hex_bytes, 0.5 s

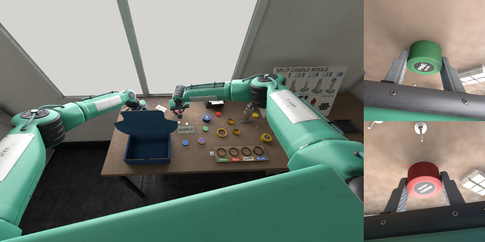R -22 671 603, -7 94 33, -98 0 -21, 50. L -188 687 543, 47 88 -1, 0 1 100, 50. Base. Head -12 52. Camera 708, 0 79 61, 100 0 0

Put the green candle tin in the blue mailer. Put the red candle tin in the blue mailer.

A117243418207F585D9E4800800800800800800968800800800800800
